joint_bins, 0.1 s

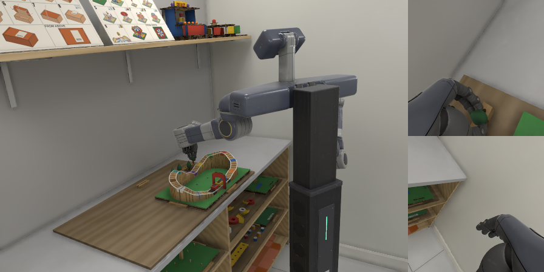R joints 88 29 -26 116 29 -104 -10, 299 -522 172, 0 0 -100, 83 -56 0, 96, tips 15 -12 123, 21 106 124, 4 106 125, -13 107 122, -28 104 102. L joints 14 73 -87 45 51 -51 42, 712 107 71, 0 0 -100, -100 0 0, 19, tips 15 -30 124, 23 -64 125, 6 -63 125, -10 -41 58, -21 -40 52. Torso joints 639. Base. Camera -918 854 725, 85 -44 -28, -47 -88 -8

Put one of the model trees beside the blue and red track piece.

128 128 128 128 128 128 128 255 128 128 128 128 128 128 128 128 128 128 128 128 128 128 128 128 128 128 128 128 128 128 11 128 128 128 128 128 128 128 128 128 128 128 128 128 128 128 128 128 128 128
